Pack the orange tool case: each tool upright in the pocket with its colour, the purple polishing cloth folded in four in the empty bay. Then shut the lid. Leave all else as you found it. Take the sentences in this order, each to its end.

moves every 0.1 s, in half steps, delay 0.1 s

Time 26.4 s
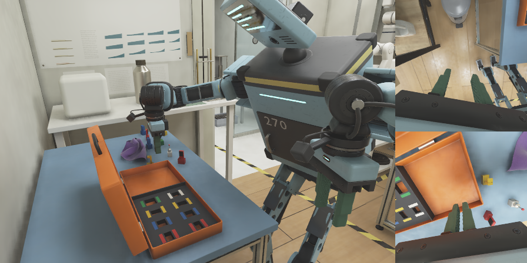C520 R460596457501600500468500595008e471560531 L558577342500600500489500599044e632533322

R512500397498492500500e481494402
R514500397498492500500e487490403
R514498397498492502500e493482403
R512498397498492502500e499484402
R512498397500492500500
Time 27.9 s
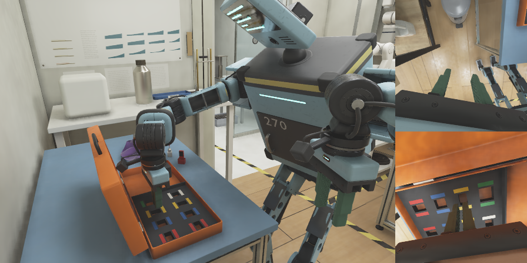C520 R467612399500600500455500589008e473562476 L558577342500600500489500599044e632533322

hold
R491486513500502500505e493486512
R480470527500504500500
R472460548500506500500
R471466570500506498500
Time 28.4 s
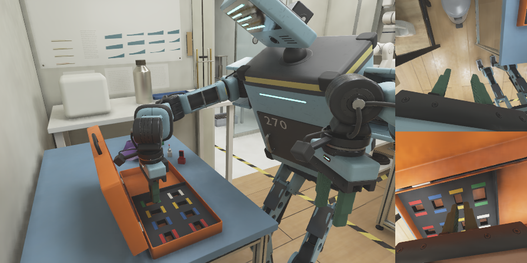C520 R464607403500600500456500590013e472560479 L558577342500600500489500599044e632533322

R472476584500508498500
R475492592500508500504
R479498597502506500500e487496593
R479500597502506500500e493494594
R481502597500508498500e499496592
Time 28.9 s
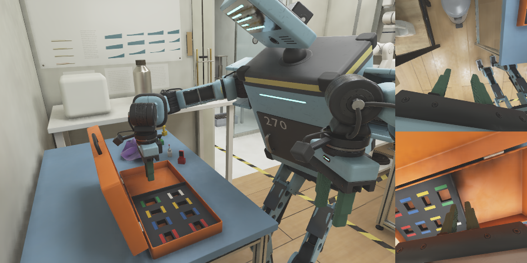C520 R457603427500600500462500593017e467558501 L558577342500600500489500599044e632533322

R481502597500508498505e505494593
R481502597502508500500
R479500595502508500500
R479502595500506498500
R479502597500506498505
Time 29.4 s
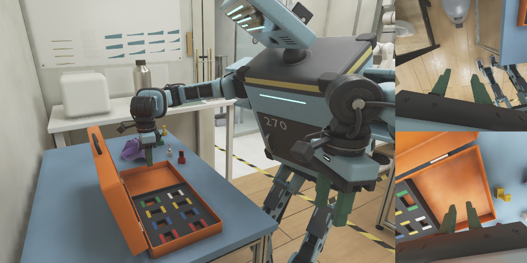C520 R452604453500600500469500595022e469557526 L558577342500600500489500599044e632533322

R481500593500508500500
R483502587502508500500
R487502569
R488500547500504500500
R494500524
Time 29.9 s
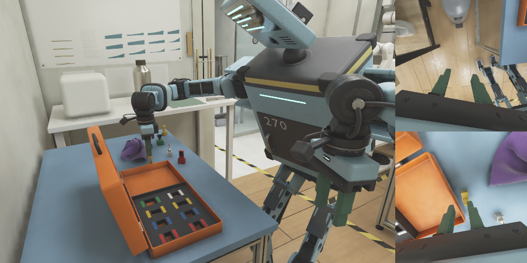C520 R447604476500600500475500597027e476553546 L558577342500600500489500599044e632533322

hold
hold
hold
R500520500
R500542498
R500552498
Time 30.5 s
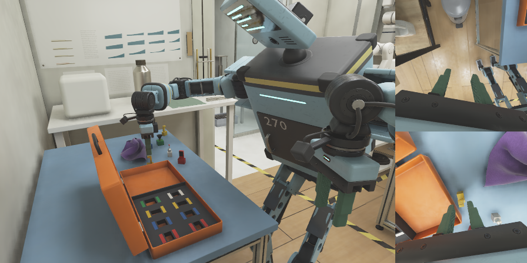C520 R447606477500600500476500597027e477553548 L558577342500600500489500599044e632533322

R500550500e500508496
R502542500e500504498
R500532500
R500518500
hold
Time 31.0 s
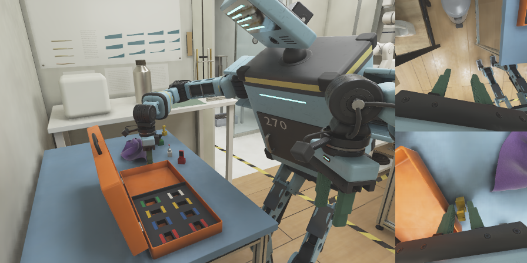C520 R447618477500600500476500597027e478556548 L558577342500600500489500599044e632533322

hold
R500500500500500500482
hold
hold
hold
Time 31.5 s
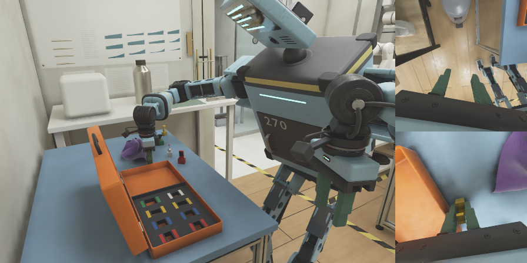C520 R447618477500600500476500597017e478556548 L558577342500600500489500599044e632533322

R500496500
R500476500
R500450500
R500422498502498500500
R501408490502496500500
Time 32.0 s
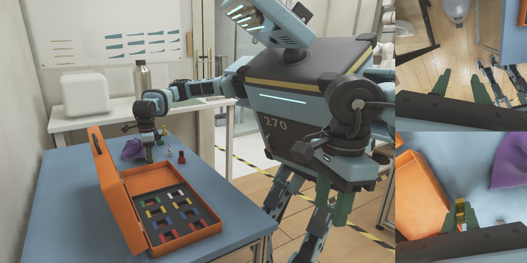C520 R447611477500600500476500597017e478554548 L558577342500600500489500599044e632533322

R509420461500492500500
R519446429500490500500
R523474407500492500500e466504423
R526492398500494500500
R526498396500492500500
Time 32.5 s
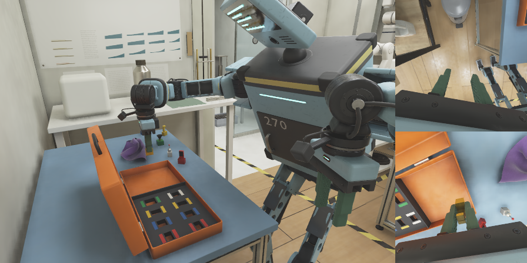C520 R451596461500600500469500595017e472552537 L558577342500600500489500599044e632533322

R526500396500492500500
R526500396500492500500
R528500396498492500500
R528498396498492500500e495498403
R526498396500492502500e501494402
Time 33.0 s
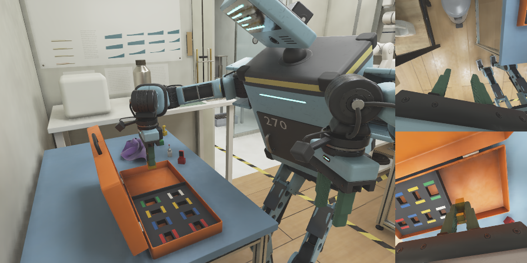C520 R458596433501600500462500592017e466556511 L558577342500600500489500599044e632533322

R526498396500494502500e508494398
R528502396500494500500e516496401
R526510400498492500500
R523522407498492500500
R514546441
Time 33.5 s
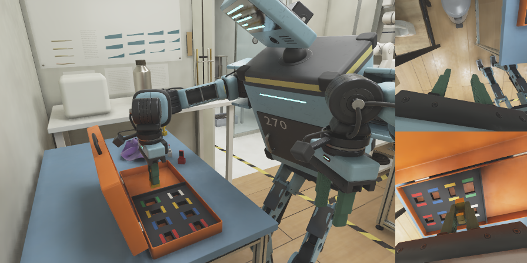C520 R465597405500600501455499590017e469554483 L558577342500600500489500599044e632533322

R508566475
R500566496
R500550502
R500526502
hold
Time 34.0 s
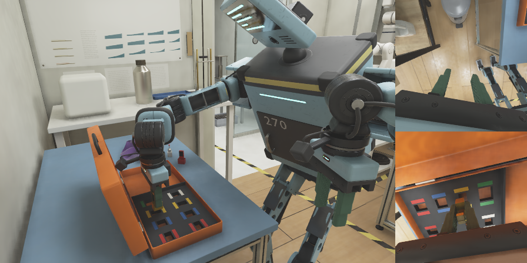C520 R467611399501600500455500589017e473561476 L558577342500600500489500599044e632533322

hold
hold
R498500502
R496504502
R494506502
R494508502
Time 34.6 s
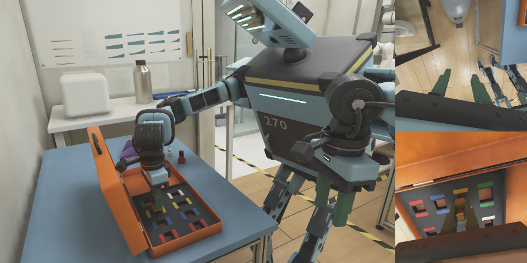C520 R466612400500600500455500589017e473562476 L558577342500600500489500599044e632533322

R494506504
R494506504
R496506502
R498508502
R500508500
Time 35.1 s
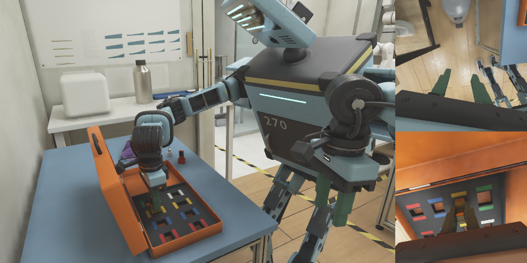C520 R465613400500600500455500589017e473562477 L558577342500600500489500599044e632533322

R500510500
R500512500
R500510500
R500508500
R500508500
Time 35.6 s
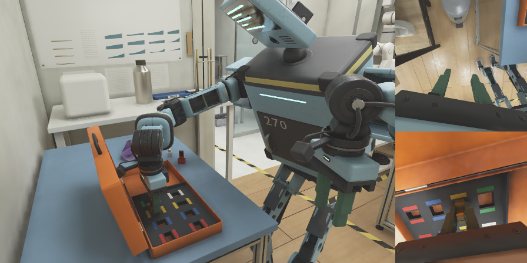C520 R465616400500600500455500589017e473564477 L558577342500600500489500599044e632533322

R500506500
hold
hold
R500500500500500500510
hold
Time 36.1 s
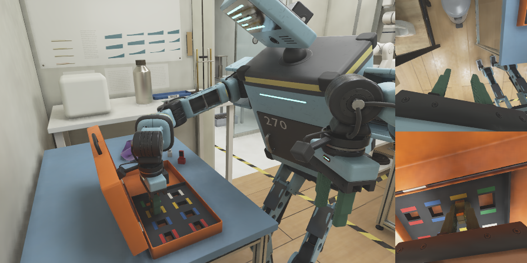C520 R465617400500600500455500589017e474564477 L558577342500600500489500599044e632533322

hold
hold
R500498500e496492500
R500478500
R500454500
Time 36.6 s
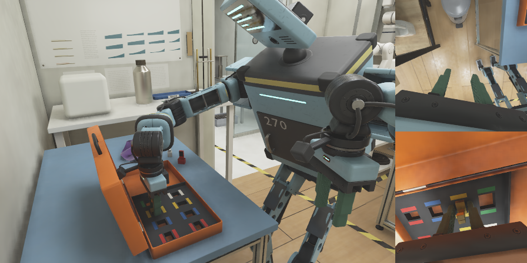C520 R465617400500600500455500589027e473564477 L558577342500600500489500599044e632533322

R500428500500496500500
R502416504500492500504
R504426526500482500500
R508448555500474500503
R512476579500472500500e476488576
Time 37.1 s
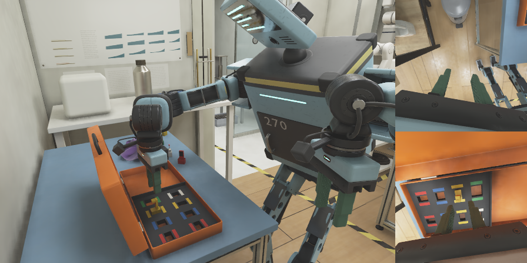C520 R466598404500600500446500584034e471556479 L558577342500600500489500599044e632533322

R515498593500474500500e481502591
R516508602502474500500e487508597
R518510602502474498505e493508598
R519512600500474498500e498508600
R517512600500474498500e504504601
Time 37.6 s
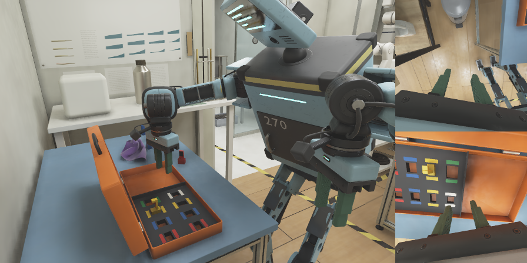C520 R470597430499600500427500568039e466556503 L558577342500600500489500599044e632533322

R516512602502474498500e510498601
R516510602502474500505e516492602
R518510602500474500500
R519508600500474498503
R517508600502474498500
